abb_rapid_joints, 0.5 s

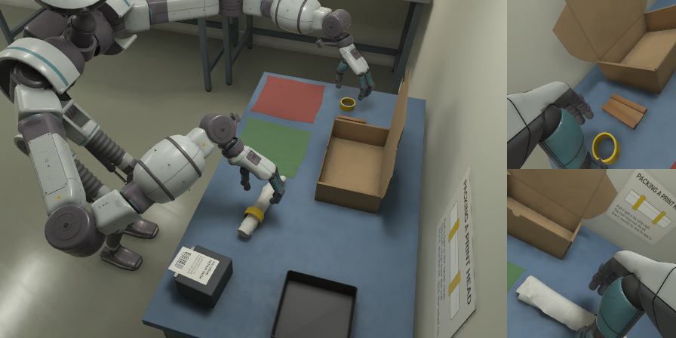R joints 93 48 -58 113 42 -89 62, 773 -206 942, 3 -1 -100, 99 -16 3, 71, tips 21 12 153, 29 104 155, 6 104 155. L joints 113 47 -79 65 89 -56 -10, 958 378 936, 0 -1 -100, -91 42 0, 82, tips 21 -7 153, 30 -109 155, 6 -108 155. Torso joints 385. Base. Camera 997 -1006 1939, -20 65 -74, 96 29 0
T_ROB_R: MoveAbsJ [93.3,48.5,-58.3,113.3,41.6,-89.2,62.2], vmax, fine, tool0;
T_ROB_R: g_MoveTo 71.4;
T_ROB_R: Set_thumb [21.1,12.1,153.5];
T_ROB_R: Set_index [29.4,103.5,154.6];
T_ROB_R: Set_middle [6.0,104.3,154.6];
T_ROB_L: MoveAbsJ [113.0,47.4,-79.0,64.6,89.4,-55.8,-9.9], vmax, fine, tool0;
T_ROB_L: g_MoveTo 81.7;
T_ROB_L: Set_thumb [21.3,-6.7,153.5];
T_ROB_L: Set_index [29.8,-109.2,154.8];
T_ROB_L: Set_middle [5.7,-108.5,154.9];
Set_torso [384.9];
Set_base [0.0,0.0,0.0];

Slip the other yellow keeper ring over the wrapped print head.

T_ROB_R: MoveAbsJ [93.3,48.5,-58.3,113.3,41.6,-89.1,62.2], vmax, fine, tool0;
T_ROB_R: g_MoveTo 72.0;
T_ROB_R: Set_thumb [21.2,11.8,153.5];
T_ROB_R: Set_index [29.4,103.7,154.7];
T_ROB_R: Set_middle [6.0,104.1,154.6];
T_ROB_L: MoveAbsJ [112.1,47.3,-79.0,64.7,89.0,-55.0,-9.7], vmax, fine, tool0;
T_ROB_L: g_MoveTo 82.0;
T_ROB_L: Set_thumb [21.3,-7.0,153.4];
T_ROB_L: Set_index [29.8,-108.9,154.8];
T_ROB_L: Set_middle [5.7,-107.9,154.9];
